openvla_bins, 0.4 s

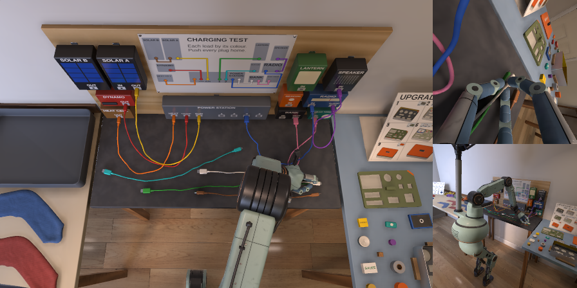R 348 141 1125, 80 23 55, 27 68 -68, 8, tips 0 -9 147, 13 7 147, -10 6 147. Base. Camera 1877, 1 -35 -94

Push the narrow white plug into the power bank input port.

128 127 125 128 128 128 0 128 133 126 121 124 124 135 124 124 128 128 128
